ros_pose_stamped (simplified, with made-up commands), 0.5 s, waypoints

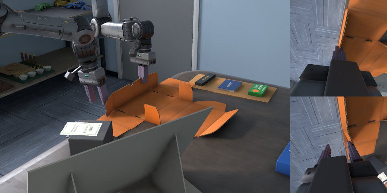R 395 -156 56, 15 9 -98, 99 1 15, 56. L 422 81 60, 3 -9 -100, 100 1 3, 3. Base. Camera 1284 -1003 631, -56 71 -42, 79 61 -3
right_pose: {position: {x: 0.3954, y: -0.1562, z: 0.0558}, orientation: {x: 0.699, y: 0.709, z: 0.086, w: 0.023}}
right_gripper: {position: 0.0555}
left_pose: {position: {x: 0.4216, y: 0.0815, z: 0.0604}, orientation: {x: 0.703, y: 0.710, z: -0.022, w: 0.041}}
left_gripper: {position: 0.0026}
base: {forward: 0.0000, left: 0.0000, turn_left: 0.000}

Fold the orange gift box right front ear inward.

right_pose: {position: {x: 0.4333, y: -0.1350, z: 0.0572}, orientation: {x: 0.705, y: 0.708, z: 0.036, w: -0.026}}
right_gripper: {position: 0.0558}
left_pose: {position: {x: 0.4213, y: 0.0819, z: 0.0603}, orientation: {x: 0.705, y: 0.708, z: -0.023, w: 0.038}}
left_gripper: {position: 0.0000}
base: {forward: -0.0001, left: -0.0003, turn_left: 0.000}
